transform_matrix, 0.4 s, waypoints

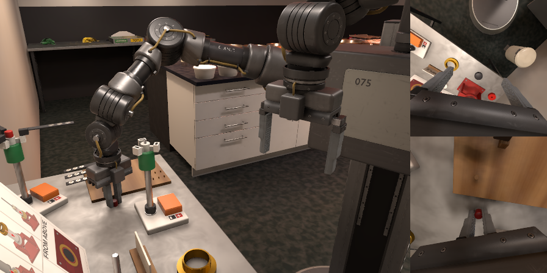R 526 -547 15, 0 0 -100, -100 0 0, 16. L 451 -70 281, 0 0 -100, 0 100 0, 110. Base. Camera 927 132 522, -70 -60 -39, -65 76 0
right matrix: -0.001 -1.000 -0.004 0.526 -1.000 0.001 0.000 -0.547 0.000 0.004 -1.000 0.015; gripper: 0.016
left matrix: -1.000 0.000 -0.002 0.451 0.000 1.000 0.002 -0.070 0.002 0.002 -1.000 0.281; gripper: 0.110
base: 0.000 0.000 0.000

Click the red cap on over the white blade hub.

right matrix: -0.061 -0.998 0.003 0.522 -0.998 0.061 0.002 -0.530 -0.002 -0.002 -1.000 0.151; gripper: 0.000
left matrix: -1.000 0.000 -0.002 0.452 0.000 1.000 0.002 -0.070 0.002 0.002 -1.000 0.280
